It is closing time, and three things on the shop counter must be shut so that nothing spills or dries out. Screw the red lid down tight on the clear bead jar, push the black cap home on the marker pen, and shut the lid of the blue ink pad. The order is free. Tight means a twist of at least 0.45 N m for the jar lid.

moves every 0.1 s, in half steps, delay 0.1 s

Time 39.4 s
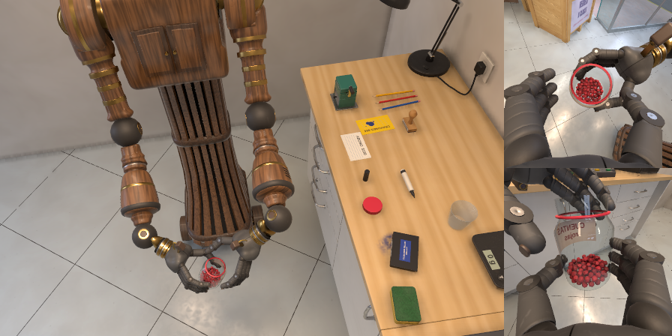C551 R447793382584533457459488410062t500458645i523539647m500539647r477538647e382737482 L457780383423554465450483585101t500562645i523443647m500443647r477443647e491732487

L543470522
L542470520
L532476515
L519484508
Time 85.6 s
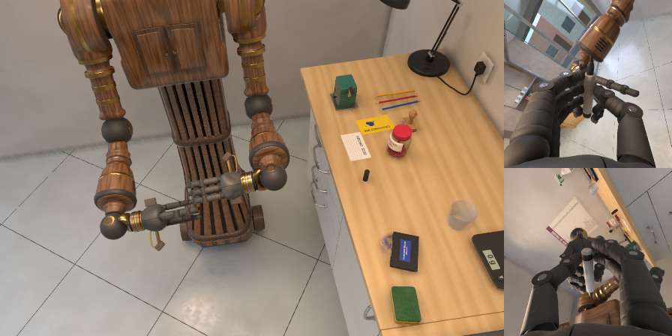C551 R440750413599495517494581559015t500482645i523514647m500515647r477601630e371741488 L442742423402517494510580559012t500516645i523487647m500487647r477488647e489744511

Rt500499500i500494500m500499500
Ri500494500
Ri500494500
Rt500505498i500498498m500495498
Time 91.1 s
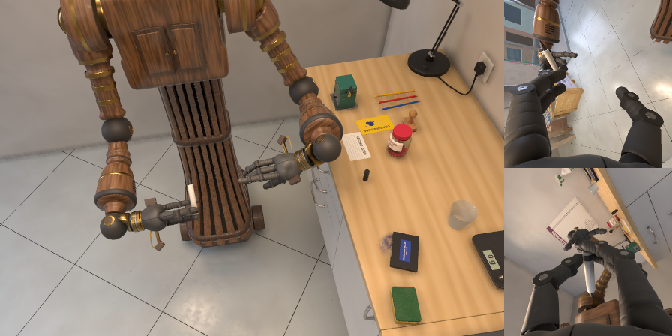C551 R440750413599496516494581558011t500484644i523501643m500514647r477578645e371741488 L490745433419559497556578528076t500553645i523460647m500459647r477397629e529733517

R491500484489526504500 L596520530482528457500t500490500i500505500m500505500
R487500479489538506500 L596520532482530457500t500490500i500504500m500505500
R484500476495548510500 L596522532482530457500t500489500
R484502476507552517500 L597522534484530457500t500488500m500502500
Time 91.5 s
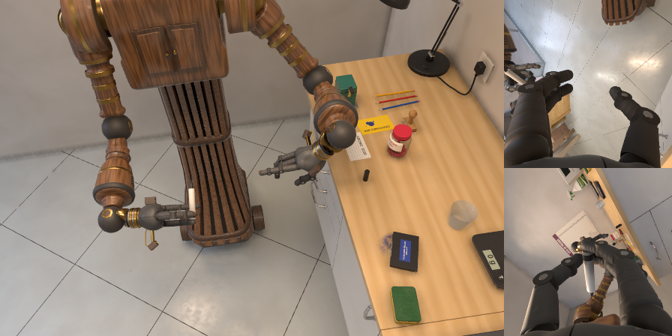C551 R438750409600499498502585552011t500484644i523501643m500514647r477578645e369744495 L512751439442582501582558503056t500542645i523469647m500469647r477397629e540726521

R486500475519550519500 L599522534486530456500t500497499i500503499m500503499r500501501
R489498478524544517500 L598522532489532457500t500498500i500501500m500501500r500500499
R492498482526538515500 L598524530493532458500t500498500i500502500m500502500r500501500
R494498487521526512500 L596524530499534458500t500492499i500505499m500505499r500503502
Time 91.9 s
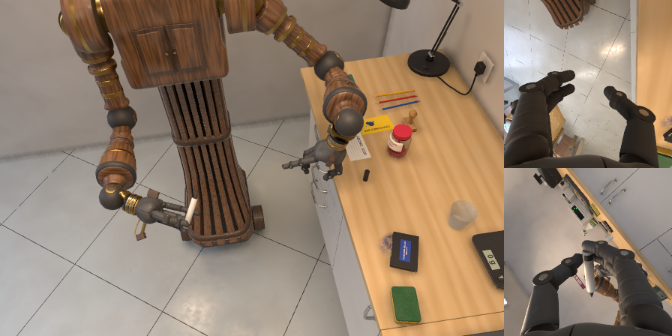C551 R434751403592514463511580559011t500484644i523501643m500514647r477578645e370747510 L535756447472596502593528477045t500535645i523472646m500472646r477398630e549719529

R496498493513516508500 L594524531504534459500t500499500i500501500m500501500r500499499
R497500497508508504500 L593526529509530463500t500498500i500498500m500498500r500499500
R500500500503502501500 L592526532516524470500
R500500500 L585526530519516479500r500499500
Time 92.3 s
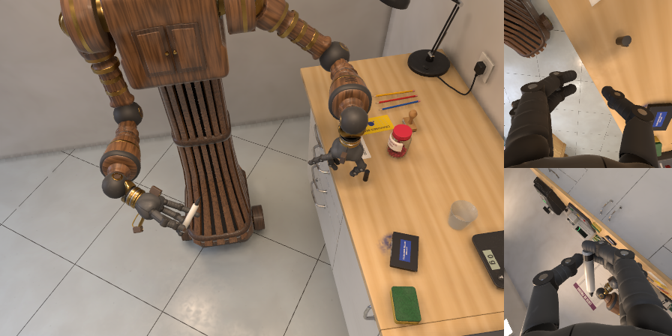C551 R433751401585525453515574566011t500484644i523501643m500514647r477578645e374747513 L557762454502600507589501454040t500531645i523474646m500474646r477398629e553715534

L573524525519508488500
L552520517515504495500
L531512511510500499500r500499499
L514506506
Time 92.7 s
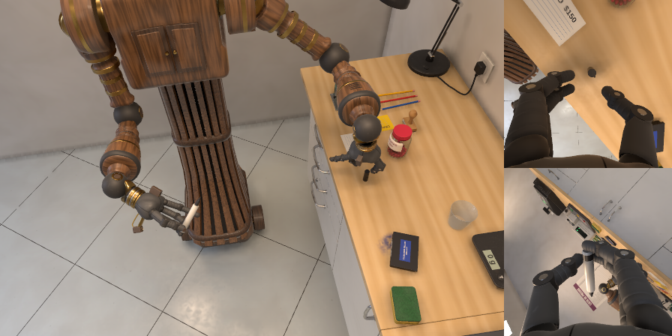C551 R433751401585525453515574566011t500484644i523501643m500514647r477578645e374747513 L573767459513597520584499446042t500531645i523472646m500472646r477399630e553716533

hold
hold
hold
L500502500t500496500i500503500m500504500
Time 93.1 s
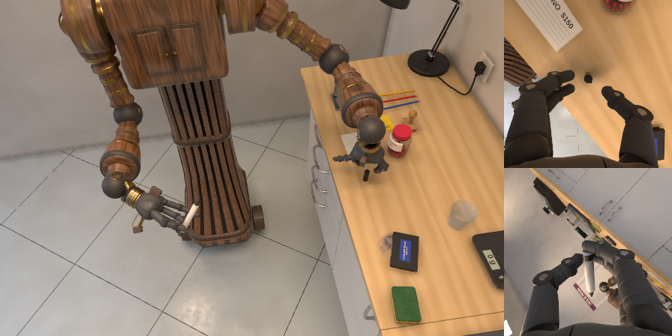C551 R433751401585525453515574566011t500484644i523501643m500514647r477578645e374747513 L575768460513597522585500447042t500531645i523472646m500472646r477399630e552716532

L501508502502500499500i500504500
L501516504t500495500m500504500
Rt500506498m500486494r500499500 L502522506t500496500i500504500m500504500
L502526508t500498500i500501500m500501500r500499499
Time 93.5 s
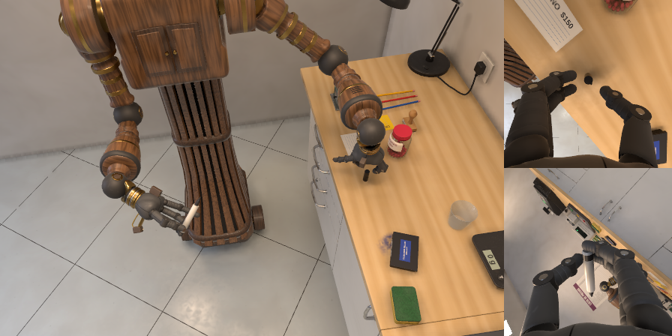C551 R433751401585525453515574566011t500484644i523501643m500514647r477578645e374747513 L575770460514596522585500447035t500527645i523475646m500475646r477399631e551717532

L504528507t500494498i500504499m500504499r500501500
L504528505t500499500i500501500m500501500r500499499
L502524506t500495499i500504499m500504499r500499499
L502518506t500500501i500500501m500500501r500496497
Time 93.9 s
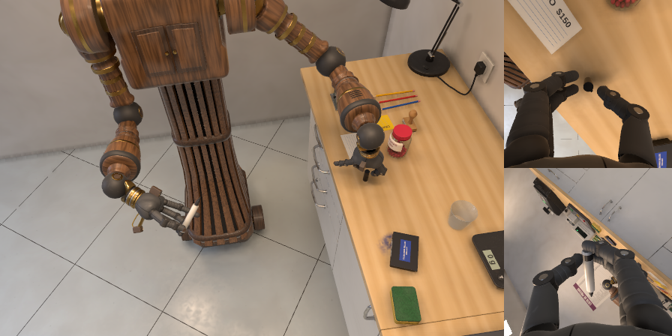C551 R433751401585525453515574566011t500484644i523501643m500513647r477577645e374747513 L576776462514596523585500447027t500523644i523478646m500478646r477401633e550719532

L501510504t500495499i500504499m500504499r500499499
Lt500502501i500499501m500499501r500497497
L500500500
hold
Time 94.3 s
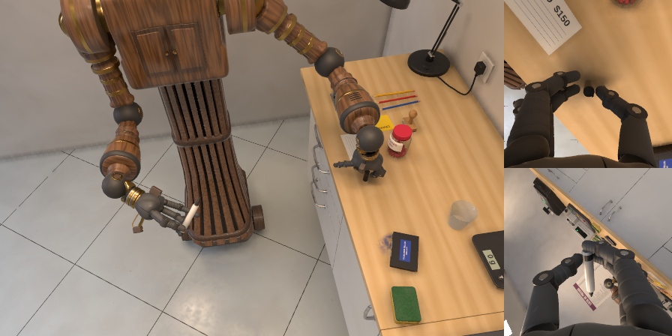C551 R433751401585525453515574566011t500484644i523501643m500513647r477577645e374747513 L576779462514596522585500447024t500521644i523479646m500480646r477399631e549719533

hold
Lt500496500i500504500m500504500
Li500505500m500505500
Lt500495500i500505500m500505500
Lt500495500i500505500m500505500
Lt500496500i500505500m500505500
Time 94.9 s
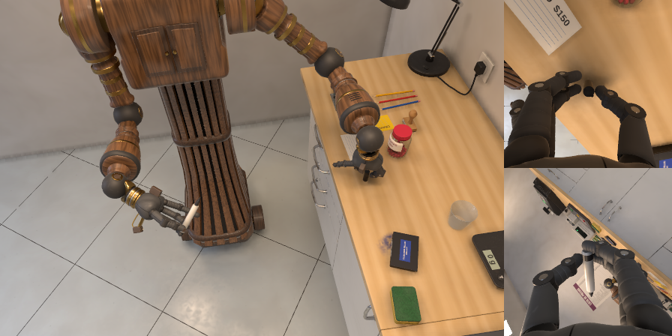C551 R433751401585525453515574566011t500484644i523501643m500513647r477577645e374747513 L576779462514596522585500447019t500520645i523482647m500483647r477398629e549720533

Lt500495500i500505500m500505500
Lt500501500i500505500m500501500
Lt500501500i500505500
Li500505500
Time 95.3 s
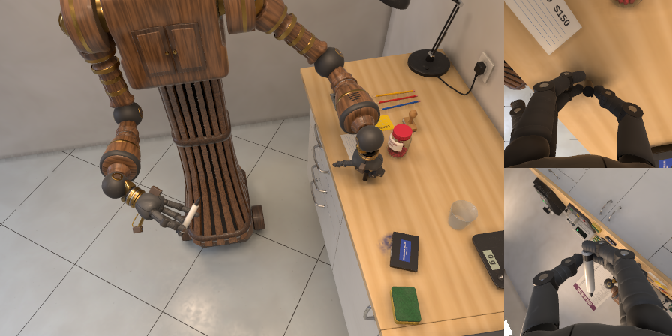C551 R433751401585525453515574566011t500484644i523501643m500513647r477577645e374747513 L576779462514596522585500447014t500517645i523488647m500485647r477398629e549719533

Li500505500
Li500505500
Lt500496499i500501499m500504499r500501501
Lt500493498i500502498m500506498r500505504
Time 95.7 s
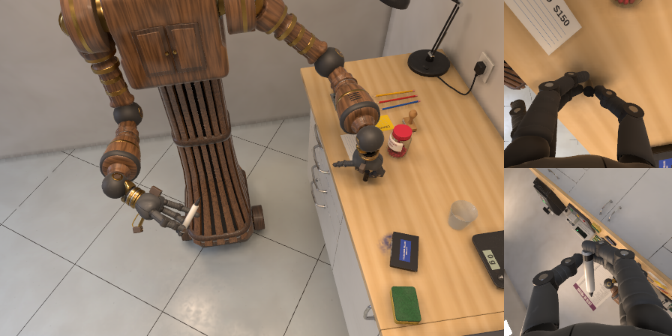C551 R433751401585525453515574566011t500484644i523501643m500513647r477577645e374747513 L576779462514596522585500447015t500518645i523493647m500485647r477398629e549720533

Li500502498m500506498r500506505
Lt500493498m500507498r500506505
Lt500494498r500506505
Li500501500m500508497r500507505
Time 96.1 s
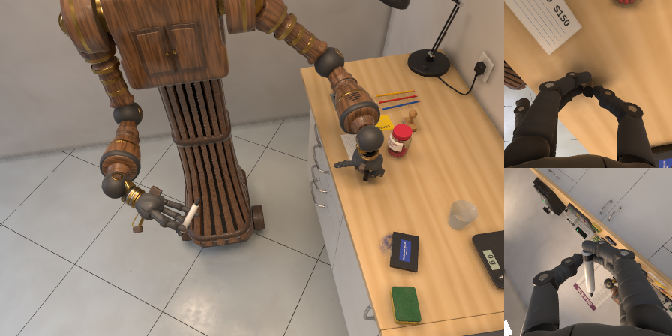C551 R433751401585525453515574566011t500484644i523501643m500513647r477577645e374747513 L576779462514596522585500447013t500516645i523496645m500486647r477403634e549720533

Li500501500r500507505
Lr500507504
L500498500t500494498i500502500m500509497r500507504
L500486500t500491497i500503499m500511496r500507504
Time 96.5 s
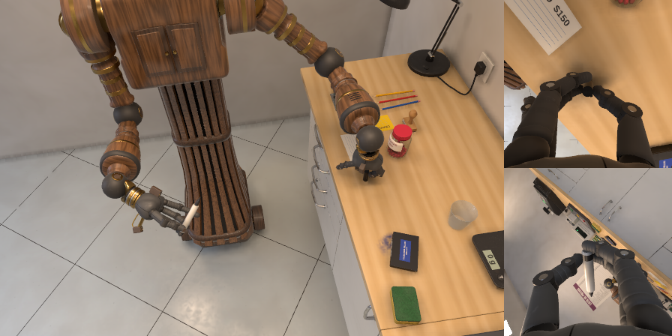C551 R433751401585525453515574566011t500484644i523501643m500513647r477577645e374747513 L576779462514596522585500447012t500516645i523497645m500486647r477411639e549720533

L498472501t500491496i500503498r500507504
L491460497497494499500t500490496i500503498m500512495r500506503
L478456490494488500500i500502499
L460464481487480504500t500491497m500513495r500503501
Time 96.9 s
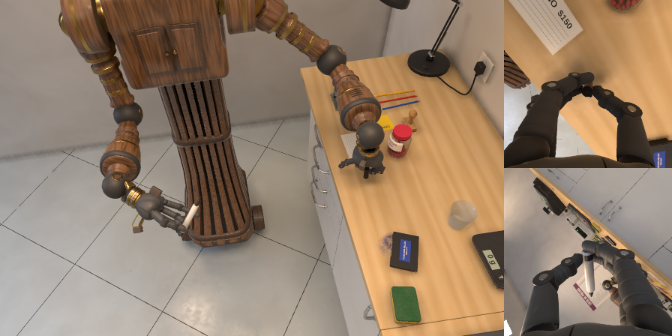C551 R433751401585525453515574566011t500484644i523501643m500513647r477577645e374747513 L575774462514597522586499448012t500515644i523500643m500485647r477419644e551717534

L443478472482472508500t500492497r500502501
L425496463480462510500
L413508458477456514500
L407512458478454516500
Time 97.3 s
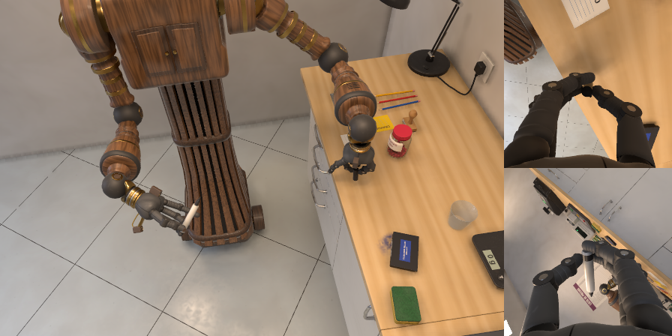C551 R433751401585525453515574566011t500484644i523501643m500513647r477577645e374747513 L563769456506599512595498468012t500514644i523501643m500485647r477422645e551717534

L408508460479454519500
L409502464482452523500
L409498466485452524500
L412494467485454526500
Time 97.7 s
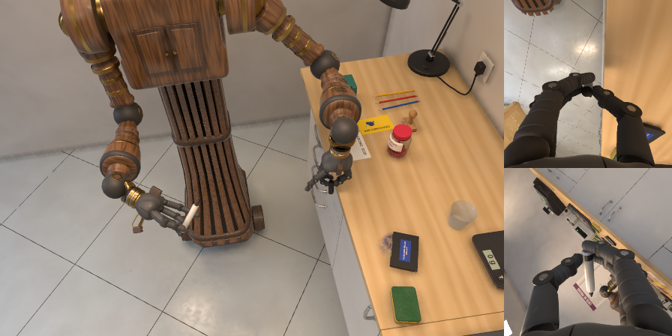C551 R433751401585525453515574566011t500484644i523501643m500513647r477577645e374747513 L542770446491599495600509503012t500514644i523501643m500485647r477422645e545724534

L412488469488454527500
L413484471490454528500
L416480474493456532500
L419476477496458533500
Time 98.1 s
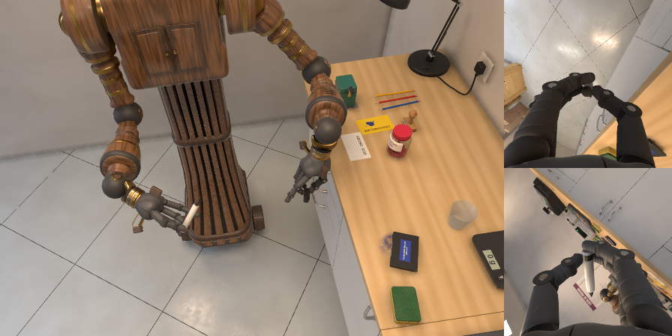C551 R433751401585525453515574566011t500484644i523501643m500513647r477577645e374747513 L522768439476595480589530535012t500514644i523501643m500485647r477422645e538729535

L420472479496458535500
L422468479499458536500
L425464482501460537500
L427460483502462539500
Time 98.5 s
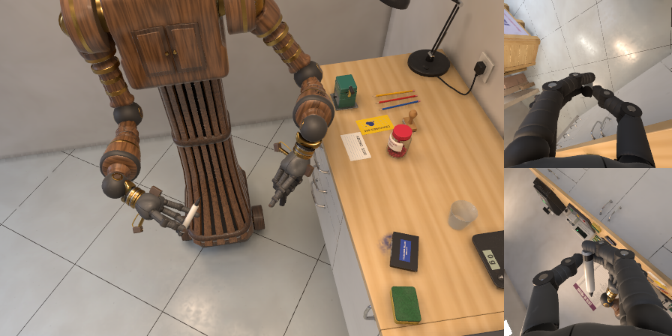C551 R433751401585525453515574566011t500484644i523501643m500513647r477577645e374747513 L504762434461586468563551559012t500514644i523501643m500485647r477422645e531734535

L428458485505462541500
L431454488506464540500
L436452491507466542500
L439450492510468543500
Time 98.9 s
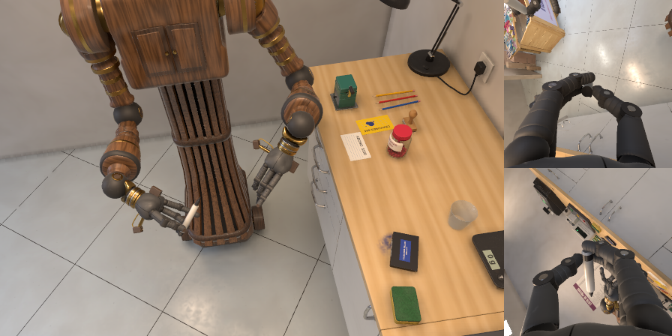C551 R433751401585525453515574566011t500484644i523501643m500513647r477577645e374747513 L488752430448574457526562574012t500514644i523501643m500485647r477422645e524738536

L441448494510470545500
L444444495512470544500
L446444494514472544500
L443444493511478541500
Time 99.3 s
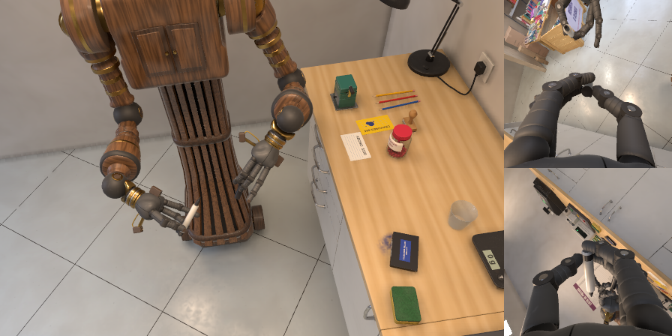C551 R433751401585525453515574566011t500484644i523501643m500513647r477577645e374747513 L475741428437558448486557581012t500514644i523501643m500485647r477422645e517741537

L438444490508484533500m500514494
L439454488507488523500
L445466484504494513500
L458480486502498506500
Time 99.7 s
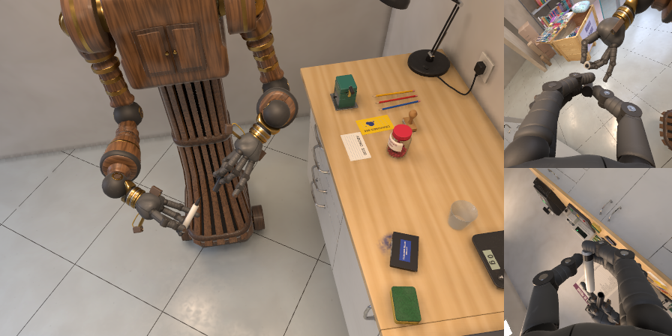C551 R433751401585525453515574566011t500484644i523501643m500513647r477577645e374747513 L462729426432546443462545581011t500514644i523501643m500485647r477422645e501746533

L472490490
L488498495
hold
hold
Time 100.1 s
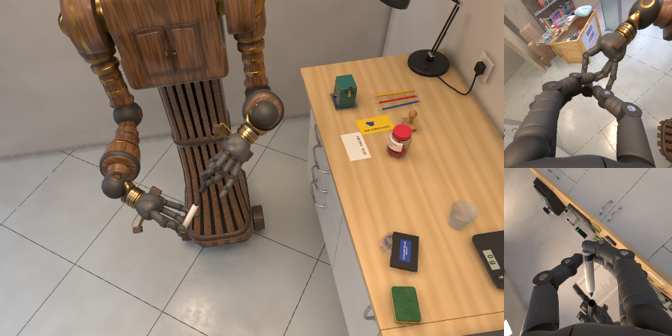C551 R433751401585525453515574566011t500484644i523501643m500513647r477577645e374747513 L455726423431544443460543581011t500514644i523501643m500485647r477422645e488747528

hold
L497502499499500503500
L496506495
L496512493497500503500
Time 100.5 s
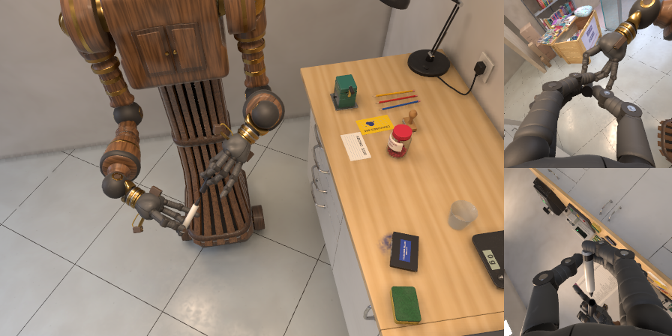C551 R433751401585525453515574566011t500484644i523501643m500513647r477577645e374747513 L455726423431544443460543581011t500514644i523501643m500485647r477422645e489747529

L494514489
L492514488496498501500
L488512489
L488512489500500500500
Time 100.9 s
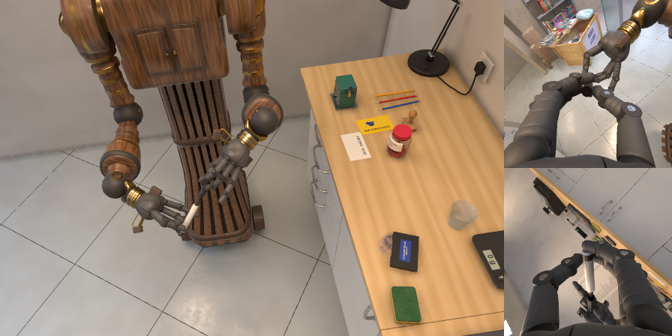C551 R433751401585525453515574566011t500484644i523501643m500513647r477577645e374747513 L454729421430541441459544580011t500514644i523501643m500485647r477422645e486747529

L488512487
L490512488
L493510490
L494508494
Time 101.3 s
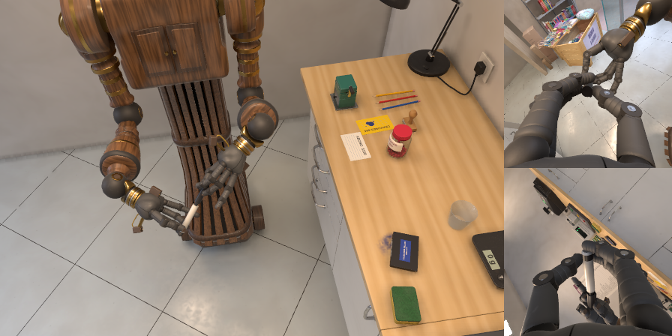C551 R433751401585525453515574566011t500484644i523501643m500513647r477577645e374747513 L451732418430541441459544580011t500514644i523501643m500485647r477422645e481747528

L494504495
L497502499
hold
hold
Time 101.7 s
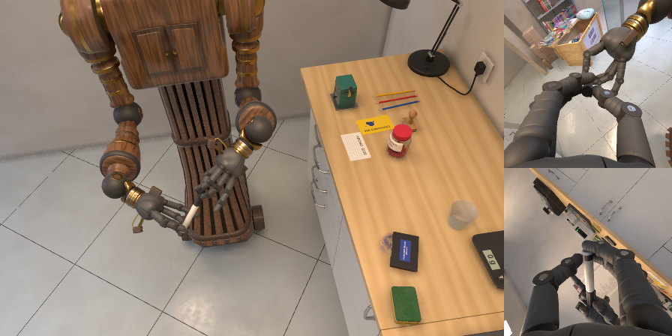C551 R433751401585525453515574566011t500484644i523501643m500513647r477577645e374747513 L450733417430541441459544580011t500514644i523501643m500485647r477422645e479747527

hold
Lt500496499m500508498
Lt500501500m500501500
Lt500502500i500498500m500499500
Lt500503500i500497500m500497500
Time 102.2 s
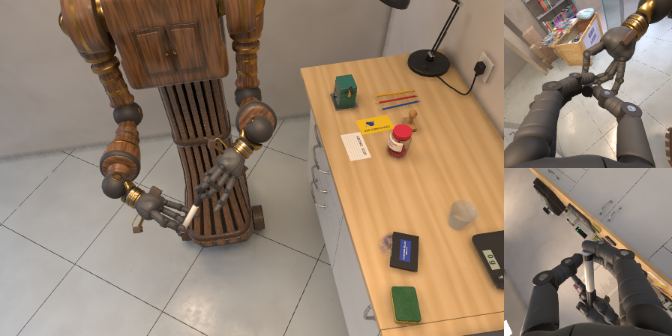C551 R433751401585525453515574566011t500484644i523501643m500513647r477577645e374747513 L450733417430541441459544580013t500515645i523501643m500485647r477422645e479747528

Lt500503500i500495501m500496500
Lt500508500i500486502m500492500r500493496
Li500482502m500494499r500486492
Li500484502r500484490
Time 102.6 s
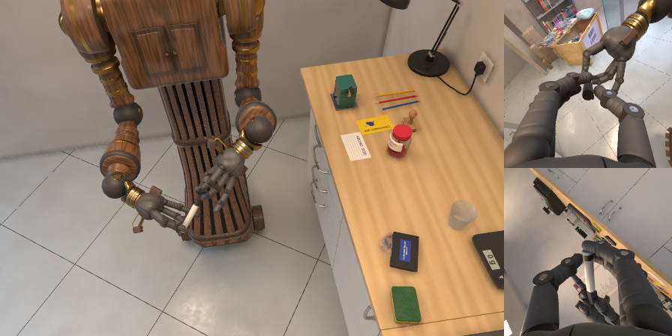C551 R433751401585525453515574566011t500484644i523501643m500513647r477577645e374747513 L450734417430541441459544580021t500519645i523495644m500480647r477421645e479747528

Li500489502r500487491
Lr500490493
L500500500499502503500i500497501r500493495
L500500500497506509500r500495496
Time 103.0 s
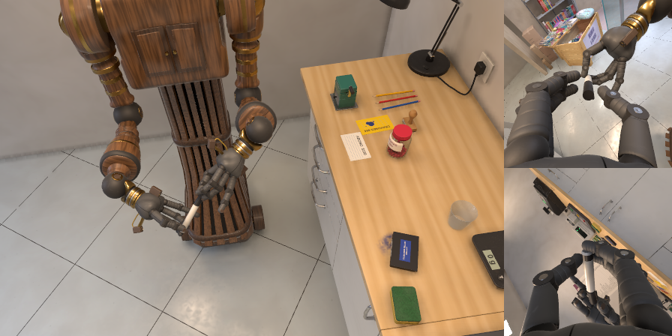C551 R433751401585525453515574566011t500484644i523501643m500513647r477577645e374747513 L450734417430541441459544580030t500524645i523479646m500477646r477404634e479747527

L502502499491510518500i500499500r500496497
L502504499486516528500m500501500
L502506499484522536500
L503508497482524542500
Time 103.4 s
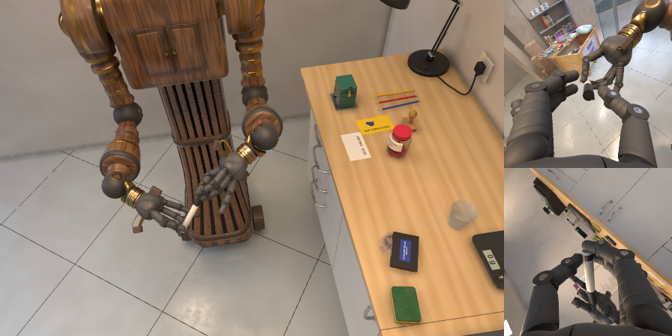C551 R433751401585525453515574566011t500484644i523501643m500513647r477577645e374747513 L450734417421528445460544580030t500524645i523478646m500477646r477397629e487747529

L503508495480522542500
L501508496480522544500
L499508496479522545500
L499506496478522543500
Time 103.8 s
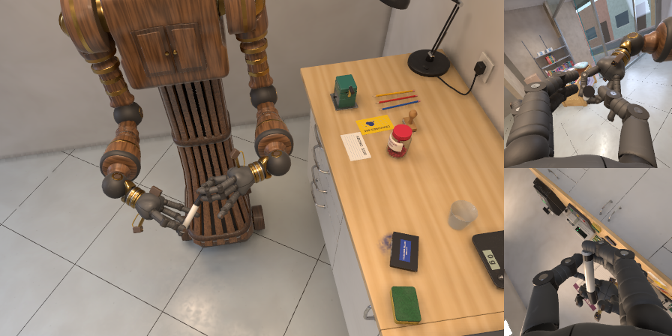C551 R433751401585525453515574566011t500484644i523501643m500513647r477577645e374747513 L450735416409494459460543581030t500524645i523477646m500477646r477397629e493747525

L499506496478524543500
L496506495478524543500
L494506495480522542500
L494506495482520537500
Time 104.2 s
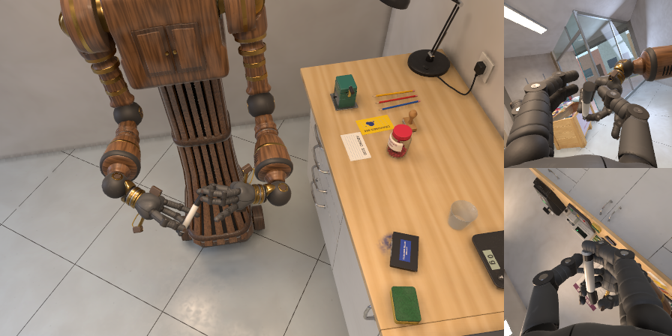C551 R433751401585525453515574566011t500484644i523501643m500513647r477577645e374747513 L450736416412458479460543581030t500525645i523477646m500477646r477397629e490744512

L494506495486516530500
L495502497490512522500
L498500501494508513500
R501498502
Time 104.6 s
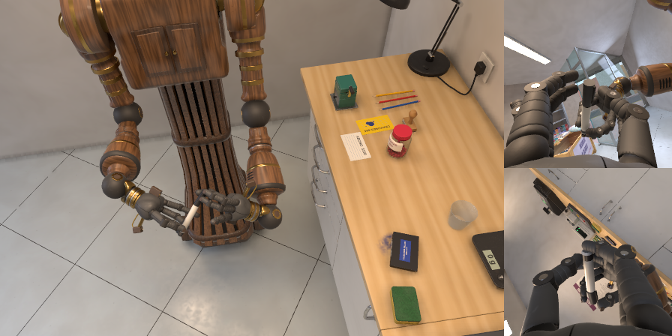C551 R433751401585525453515574566011t500484644i523501643m500513647r477577645e374747513 L449736415423436495459543581030t500525645i523477646m500477646r477397629e486738496

hold
hold
hold
hold
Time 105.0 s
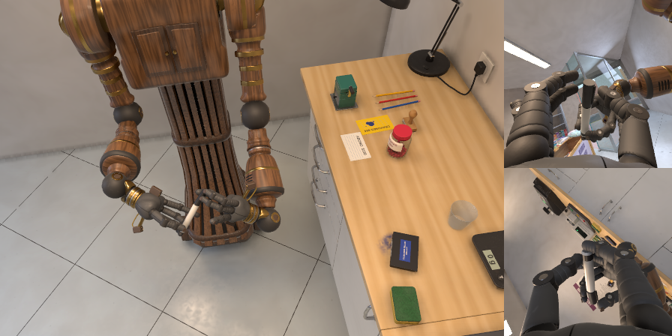C551 R433751401585525453515574566011t500484644i523501643m500513647r477577645e374747513 L449736415424435497460543581030t500525645i523477646m500477646r477397629e486737494

L503498501
hold
L503498501
L503498501
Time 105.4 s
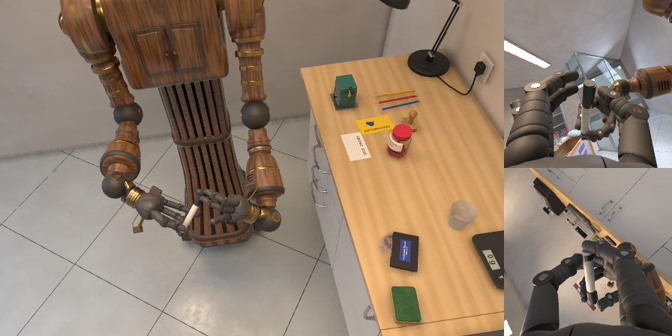C551 R433751401585525453515574566011t500484644i523501643m500513647r477577645e374747513 L449736415424435497460543581030t500525645i523477646m500477646r477397629e486737494

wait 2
Lt500496500i500504500m500504500
Li500505500
Lt500496500m500504500
Lt500496500i500505500m500504500
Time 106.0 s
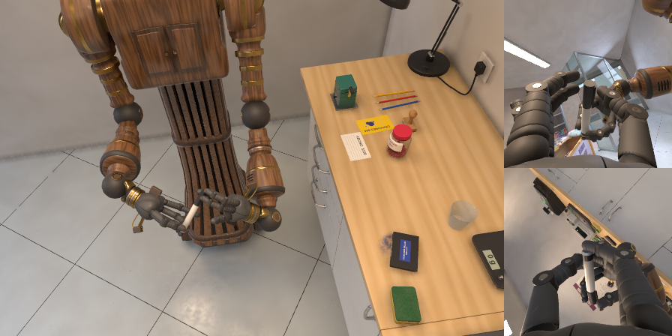C551 R433751401585525453515574566011t500484644i523501643m500513647r477577645e374747513 L450736416424435497460543581025t500522645i523480646m500480646r477397629e486737494

Lt500496500i500505500m500504500
Lt500496500i500505500m500504500
Lt500496500i500505500m500504500
Lt500496500i500505500m500504500
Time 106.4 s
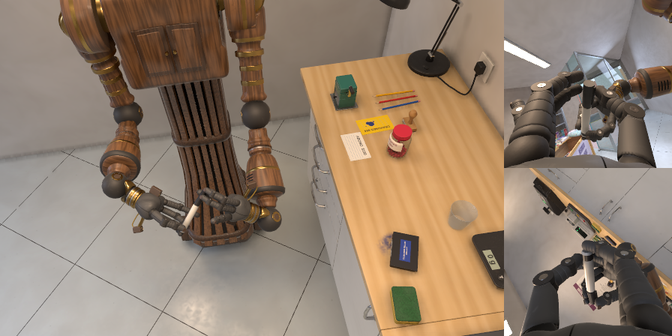C551 R433751401585525453515574566011t500484644i523501643m500513647r477577645e374747513 L450736416424435497460543581016t500518645i523485646m500484646r477397629e486737494

Lt500501500i500505500m500499500
Lt500501500i500505500m500499500
Li500505500
Li500505500
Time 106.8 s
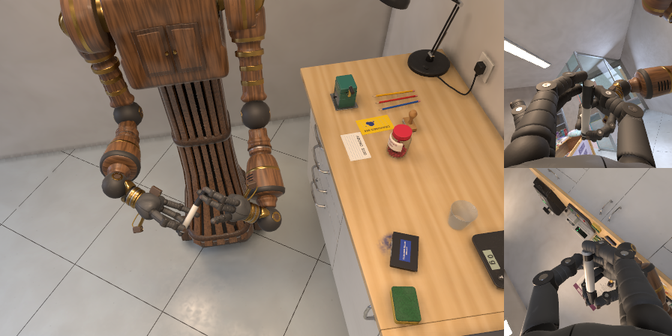C551 R433751401585525453515574566011t500484644i523501643m500513647r477577645e374747513 L450736416424435497460543581016t500517645i523491647m500484647r477397629e486737494

Lt500496499i500502499m500504499
Lt500492498i500504498m500507498r500504503
Lt500494498i500501498m500505498r500507506
hold
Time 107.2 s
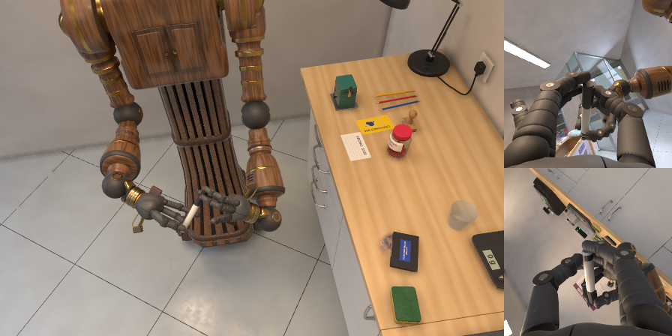C551 R433751401585525453515574566011t500484644i523501643m500513647r477577645e374747513 L450736416424435497460543581013t500516645i523495646m500485647r477399630e486737494

Lt500496499m500505499r500506505
Li500501500m500506498r500506504
Lr500504503
Lm500507498r500503502
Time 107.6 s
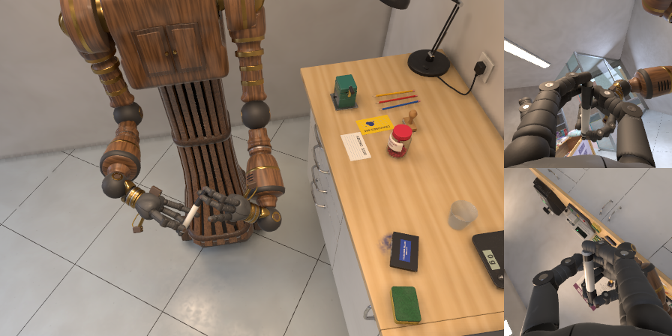C551 R433751401585525453515574566011t500484644i523501643m500513647r477577645e374747513 L450736416424435497460543581012t500515644i523496645m500485647r477406637e486737494

Lr500505503
L498498501t500495498r500504503
Li500501500m500507498r500505503
Lr500504502
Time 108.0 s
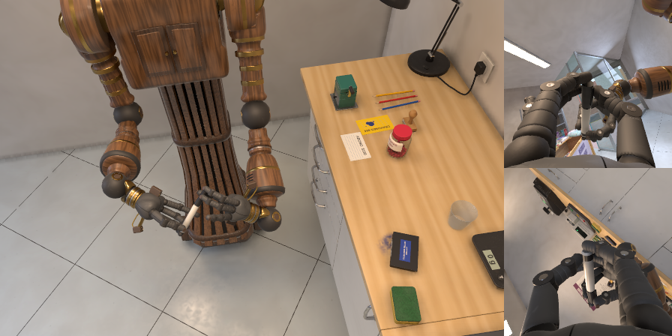C551 R433751401585525453515574566011t500484644i523501643m500513647r477577645e374747513 L450736416424435497460543581012t500515645i523497645m500485647r477411640e486737495

L499498498m500508497r500501501
R501498502 L499500498t500495498r500502501
R503496503 L497500499i500501499
R504494505 L497502499t500494498m500509497r500499499
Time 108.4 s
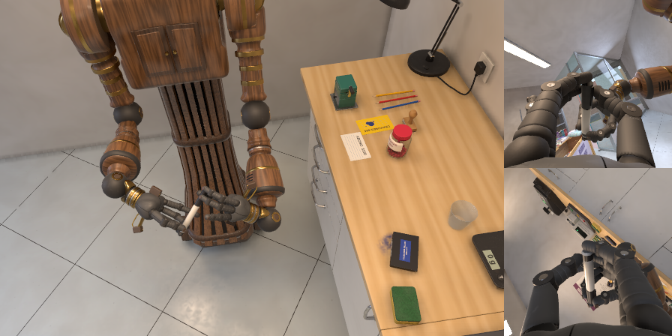C551 R433751401585525453515574566011t500484644i523501643m500513647r477577645e374747513 L450736415424435497460543581012t500515644i523497645m500485647r477413641e486737494

R504494505 L497504497t500493498i500502499
R504492505 Lt500492497i500503499m500510496
R506490505 L495504497t500491497i500504499m500511496
R508490506 L494506495
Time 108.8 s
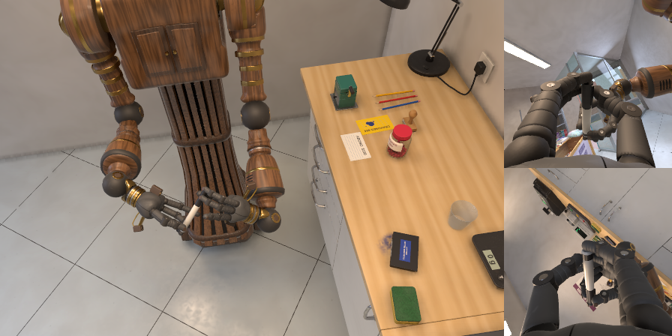C551 R433751402584526453515574566011t500484644i523501643m500513647r477577645e375747514 L449736415424435497460543581011t500514644i523498645m500485647r477417643e486736493

R509488508 L492508496
R509486508 L492508496
R509484508t500510496m500490497 L492508494
R511484507 L491510492
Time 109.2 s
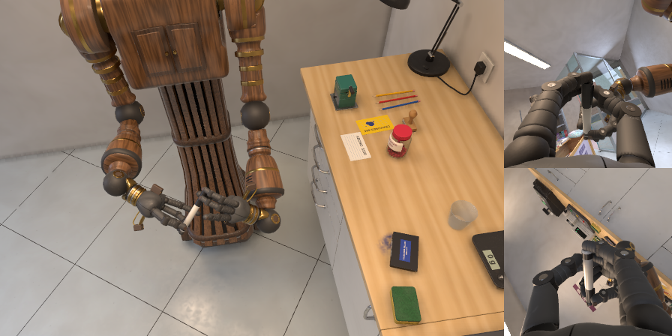C551 R434751402584526453514573566011t500484645i523501643m500513647r477577645e375747514 L449736415425434498460543581011t500514644i523498645m500485647r477416643e486736493

R511484507
R513482506 L490510495
hold
hold
